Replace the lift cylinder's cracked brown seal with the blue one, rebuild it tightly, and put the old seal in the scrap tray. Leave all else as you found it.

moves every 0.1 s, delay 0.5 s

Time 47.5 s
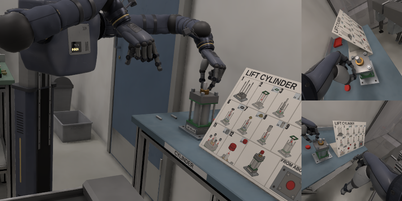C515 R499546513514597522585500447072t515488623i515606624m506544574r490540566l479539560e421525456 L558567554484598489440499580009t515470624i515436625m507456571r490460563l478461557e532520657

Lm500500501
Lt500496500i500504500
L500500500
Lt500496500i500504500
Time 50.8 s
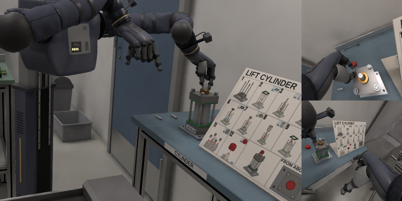C515 R499547512514597522585500447072t515488623i515606624m506544574r490540566l479539560e421525456 L558568554511598483416500445003t515466624i516441625m507455563r490458556l478458551e535516628

L501499499499549500500m500501507l501502505e494504535
L501500499499546500500t500501500m500501504r500503504l500501504
L501500499499542500500m500501506r500501505l500500504
L501501498498539500500i499499500m500501505l500501504
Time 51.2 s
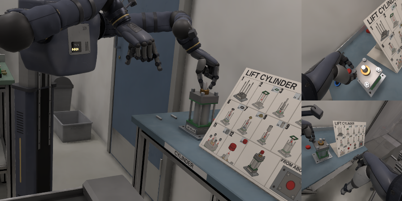C515 R499546513514597522585500447072t515488623i515606624m506544574r490540566l479539560e421525456 L558567554499598480400499501007t515469624i516439625m507455563r490458556l478458551e534515643

L501502498499539500500r500499503l501501504
L501503498499539500500r500500502e505521485
L500502498499530500500m500500502r500500502e504522486
L500501500499514500500
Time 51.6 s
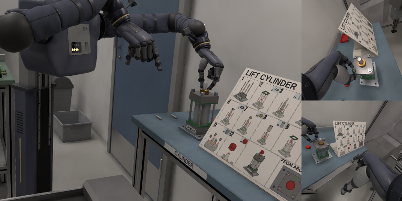C515 R499546513514597522585500447072t515488623i515606624m506544574r490540566l479539560e421525456 L558567554485598487430499571008t515470624i516437625m507456569r490461561l478460555e532519657

L500500501500504500500
hold
L499500500
hold
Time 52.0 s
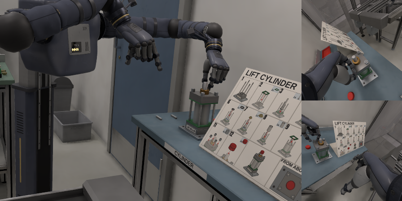C515 R499547513514597522585500447072t515488623i515606624m506544574r490540566l479539560e421525456 L558568554480598495476500597008t515470624i515436625m507457573r490460565l479461559e533527653

hold
L500500499
hold
hold
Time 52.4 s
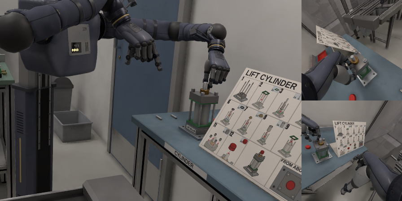C515 R499546513514597522585500447072t515488623i515606624m506544574r490540566l479539560e421525456 L558568554480598496479500598008t515470624i515436625m507457574r490460565l479461559e534527652

Lt500497500i500503500
Lt500496500i500504500
hold
Lt500497500i500504500
Lt500501500i500504500
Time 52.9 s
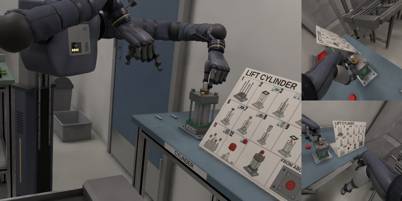C515 R499546513514597522585500447072t515488623i515606624m506544574r490540566l479539560e421525456 L558568553480598496479500598008t515470624i515436625m507457574r490460565l479461559e534527652

Li500504500
Lt501496499i501503499
Lt502489497i502509496m500500497r500499498l500500498
Lt502483495i503515494r500500497
Lm500500497l501500497
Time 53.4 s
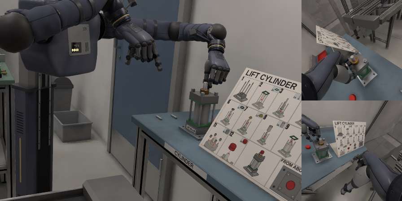C515 R499546513514597522585500447072t515488623i515606624m506544574r490540566l479539560e421525456 L558568553480598496479500598003t515466624i516440625m507457574r490460565l479461559e534527652

L499500500500497500500i502515494m500500497r500500497
L499500501500483500500m500500497r500500497l501499498
L500500501500468500500t502485495m500500497l500500498
L499500502500461500500m500500497r500500497l500500498
L499500502500460500500
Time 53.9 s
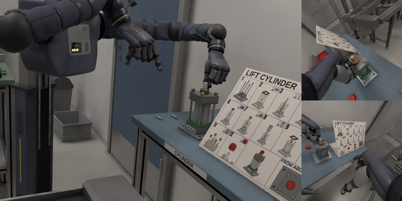C515 R499546513514597522585500447072t515488623i515606624m506544574r490540566l479539560e421525456 L558568553480598496479500598000t515465624i517442625m507457572r490460563l479461557e534527652

L499500501500460500500m500500497r500499497l500499498e500494499
L499500501500457500500
L499500501500454500500m500500497l500499498
L499500501500450500500m500499498r499499499
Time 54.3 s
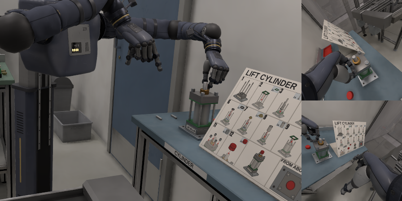C515 R499546513514597522585500447072t515488623i515606624m506544574r490540566l479539560e421525456 L558568553481598491456500590000t515465624i516442625m507457569r490460561l479460555e533525656

L498500501500445500500
L498500500501443500500e503493443
L498500500501442501500m500499499r500499499l500499499e498488439
L498500500501453500500e495485452
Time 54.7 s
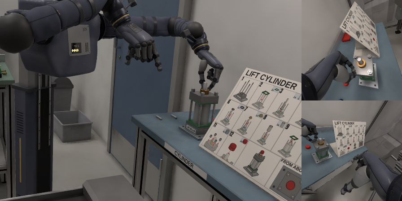C515 R499547513514597522585500447072t515488623i515606624m506544574r490540566l479539560e421525456 L558568554490598482412500548000t515464624i516442625m507456566r490459558l479460553e533522655

L499499500501476500500
L500499501500493500500
hold
hold
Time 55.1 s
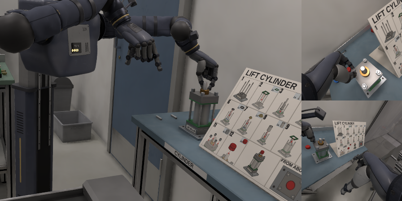C515 R499546513514597522585500447072t515488623i515606624m506544574r490540566l479539560e421525456 L558568554508598480408500460001t515465624i516442625m507455564r490458557l478459551e535519630

L500499501501512500500t500491497i501508497e501495512
L501498501500525500500t500499500i500501500
L501496502500537500500t500501500i500499500
L501495502500545500500t500503500i500498500e501498547
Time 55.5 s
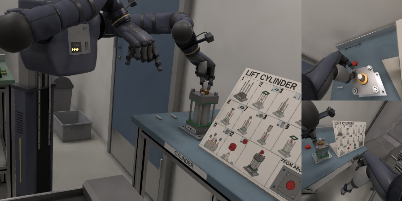C515 R499547513514597522585500447072t515488623i515606624m506544574r490540566l479539560e421525456 L558568554514598484426500433001t515465624i516442625m507455563r490458556l478458551e534517624

L501497501499549500500i500498500e498500549
L501499500499550501500
L501500499500550501500
L501500499499549500500e495505530
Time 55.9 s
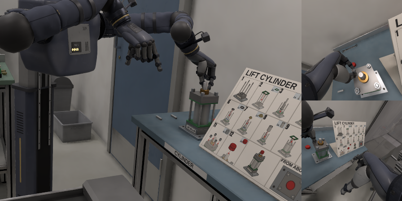C515 R499547512514597522585500447072t515488623i515606624m506544574r490540566l479539560e421525456 L558568554510598482412500453003t515466624i516441625m507455563r490458556l478458551e535515633

L501500499499545500500
L501500499499540500500
L501501499499538500500
L501502498499538500500i500500499
